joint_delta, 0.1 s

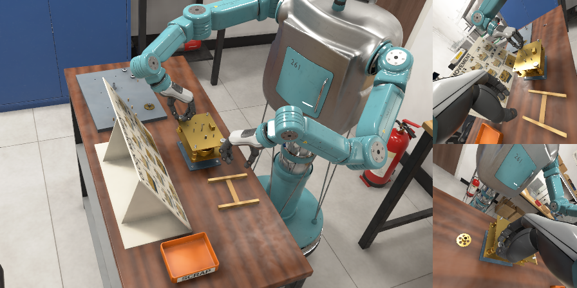R joints 88 20 -87 43 121 -101 -113, 521 -171 971, -4 3 -100, -74 67 5, 9, tips 15 36 124, 24 60 125, 6 59 125. L joints 65 25 -38 84 71 -87 -26, 559 124 1031, -1 0 -100, -42 91 0, 33, tips 16 -23 124, 21 -71 126, 4 -71 126. Torso joints 329. Base. Camera 1267 646 1892, -55 -48 -68, -73 67 12

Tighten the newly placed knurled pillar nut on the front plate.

R490614504673529667716491t502514495i498493497m500493497 L500500500500500500500501t500501500i500500500m500500500 B500500500
